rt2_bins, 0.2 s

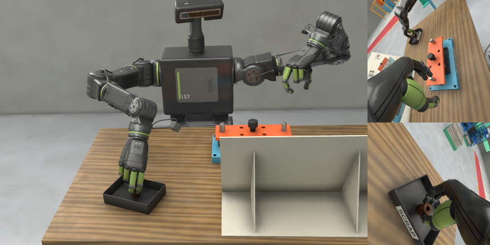R 672 -152 40, 1 -24 -97, 100 7 -1, 20, tips 15 28 124, 24 64 125, 6 64 125, -10 43 56, -22 42 51. L 339 348 198, 11 4 -99, -41 91 -1, 46, tips 15 -16 124, 23 -77 125, 6 -77 125, -10 -40 66, -21 -39 60. Base. Camera 1757 111 780, -89 -9 -44, -7 100 -6

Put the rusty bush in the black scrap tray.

0 128 128 125 128 128 128 240 128 128 128 128 128 128 128 128 128 128 128 128 128 128 128 128 128 128 128 128 128 133 128 128 128 128 128 128 128 128 128 128 128 128 128 128 128 128 128 128
